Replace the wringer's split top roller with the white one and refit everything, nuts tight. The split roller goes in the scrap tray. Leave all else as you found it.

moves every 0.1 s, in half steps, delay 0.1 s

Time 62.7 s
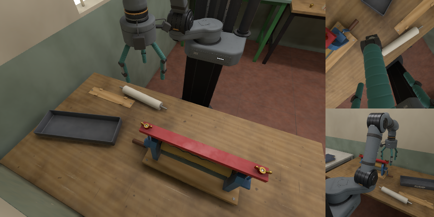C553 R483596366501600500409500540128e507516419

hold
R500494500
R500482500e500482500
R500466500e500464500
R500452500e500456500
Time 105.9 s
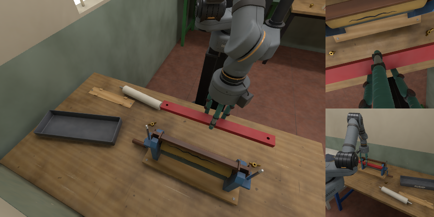C553 R548624333499600500401499489057e548515381

R527586542
R522592534
R517596523
R510594515
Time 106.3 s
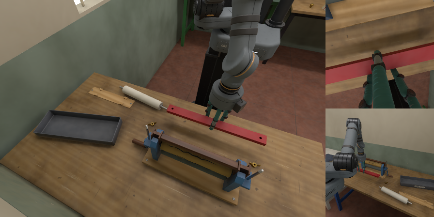C553 R554644342500600500401500489057e551522380

R506588511
R502578504
R500558500
R500538500
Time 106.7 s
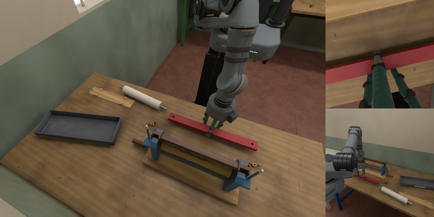C553 R555663344500600501401500489057e553536372

R502524499
R500518500
R500510500
hold
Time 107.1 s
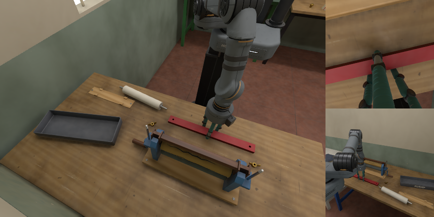C553 R555668344500600500401500489057e553541370

hold
R499500498
hold
R500500500
hold
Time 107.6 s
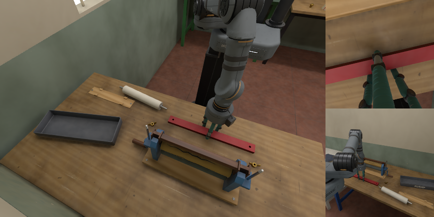C553 R555668344500600500401500489057e553541370

R500498500
hold
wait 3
R500500500500500500516
hold
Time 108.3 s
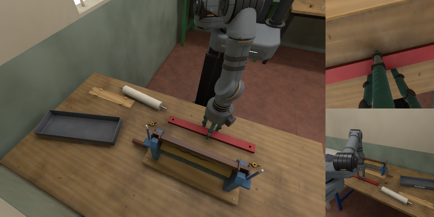C553 R555668344500600500401500489057e553541370

hold
hold
hold
hold
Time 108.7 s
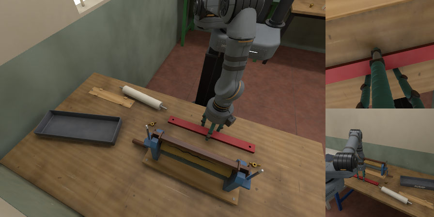C553 R555668344500600500401500489073e553541370

R500494500
R501480502
R501456502500500500489
R499430498
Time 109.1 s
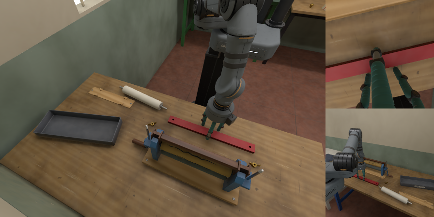C553 R555665344500600500401500489073e553539370

R495412494
R491404487
R484404479
R479408468
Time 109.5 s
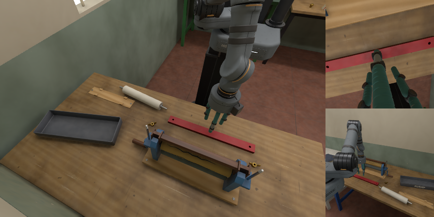C553 R554645342500600499401500489062e552525377

R473414458
R466420448
R459430438
R454440429
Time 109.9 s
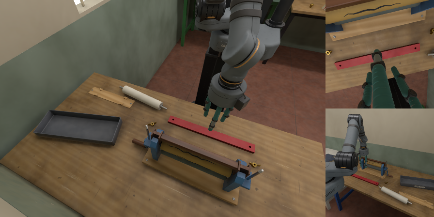C553 R547626332500600500401500489062e548516379

R451450424
R449458420
R448466423
R449472425
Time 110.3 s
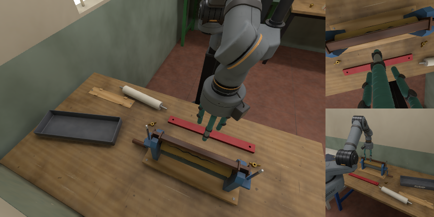C553 R537615316501600500401501489062e544518371

R458478436
R471484454
R484490474
R493496490
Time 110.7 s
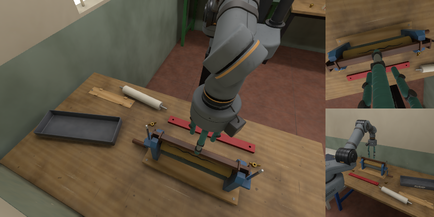C553 R529611304501600501401501489062e541524360

hold
hold
hold
R500512500500500500492
R500526500e496516500
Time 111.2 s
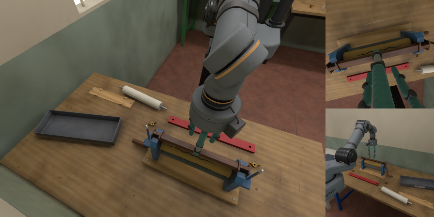C553 R529611303500600500401500489062e541525360

R500544500e495522498
R502552499e495524496
R502548499
R500540500498498501500
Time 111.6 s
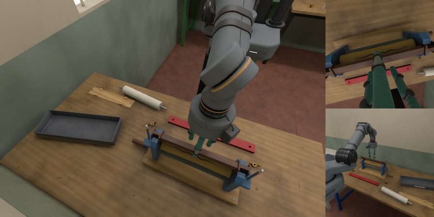C553 R529619303500600501401500489054e540529359

R500530500
R500520500500500500460
R500512500500500500460
R499506498498500501460
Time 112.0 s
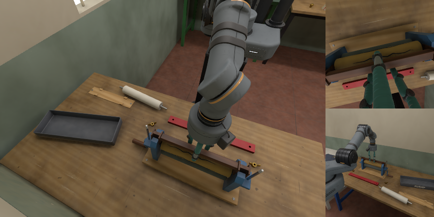C553 R529626303500600500401500488054e540532358

R500502500
hold
hold
R500500500502500499460
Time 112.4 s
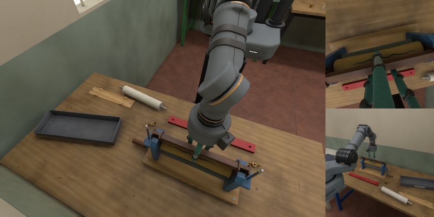C553 R529627303499600499401499488052e540533358

R500500500502500499460
R500500500500500500463
hold
hold
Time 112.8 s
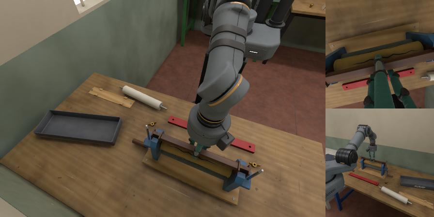C553 R529627303500600500401500488034e540533358

R500482500
R500464500
R500454500
R502450504
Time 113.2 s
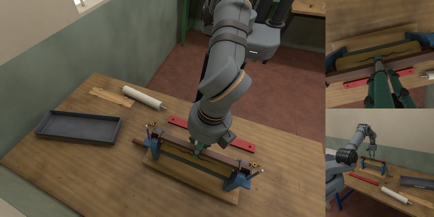C553 R529623303500600500401500488033e540531358

R510450519
R520458542
R529486568
R537518584
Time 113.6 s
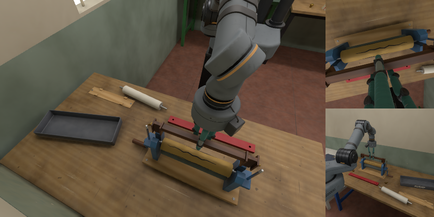C553 R531613307499600499401499488033e542523364

R536548583
R532568569
R524584551e502524512
R517594536
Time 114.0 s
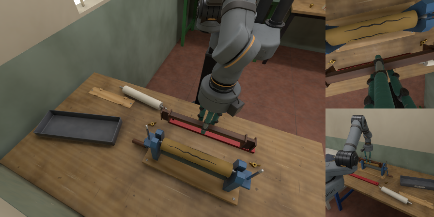C553 R538622325499600499401499488033e544518375

R511600526
R507602514
R504598507
R500586504
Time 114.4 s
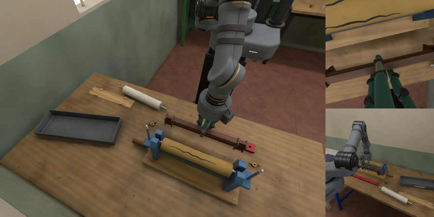C553 R541645331499600501401500488033e544528372

R501562502
R500542500
R499528498
R499520498
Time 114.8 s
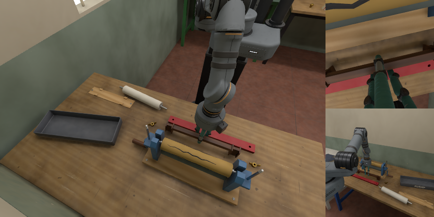C553 R541660332500600500401500488033e544538366

R500510500
hold
hold
R499500498
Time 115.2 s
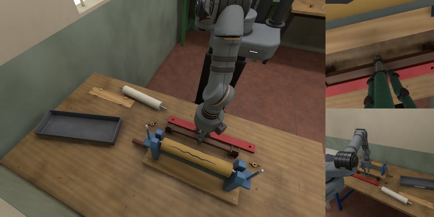C553 R541662331499600500401499488033e544540366

hold
hold
hold
R500500500500500500516
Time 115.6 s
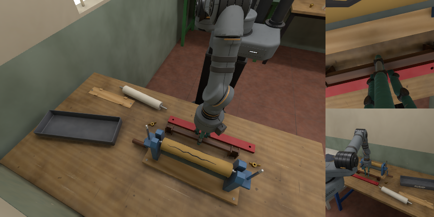C553 R541662331499600500401499488033e544540366

hold
hold
R501500502
hold
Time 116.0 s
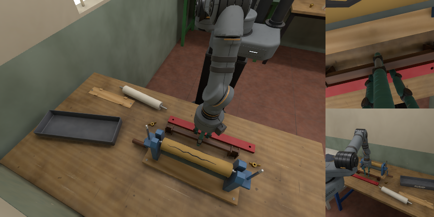C553 R541662331500600500401500488049e544540366

hold
hold
R500490500
R501476502500500500540
R500450500500500500540
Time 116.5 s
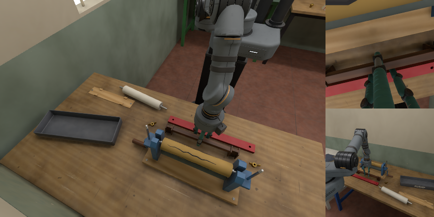C553 R541661331500600500401500488049e544539366

R499424498500500500540
R496408493500500500540
R494404488500500500534
R487406475
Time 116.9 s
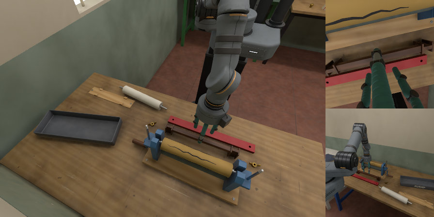C553 R541646331499600499401499488073e544528371

R482410462
R477420447
R472432433
R467450425
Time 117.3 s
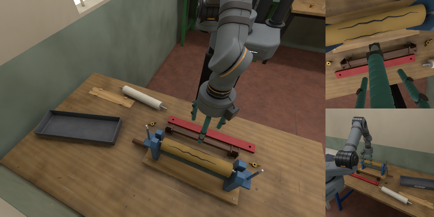C553 R537626323500600499401500488098e543520373

R466468423
R471482436
R479492455
R489498474
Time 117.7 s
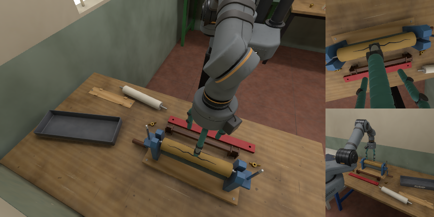C553 R531617307500600500401500488098e541524363

R495500491
R499500498
hold
R500500500500500500500
